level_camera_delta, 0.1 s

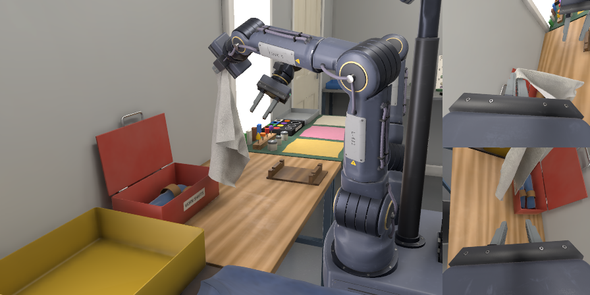R 118 280 1369, -57 74 -34, -80 -43 41, 40. L -14 111 1195, -36 39 85, 63 77 -9, 2. Camera 560, -1 28 96, 100 4 0

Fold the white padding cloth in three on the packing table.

R500500500 L504496501486493503498
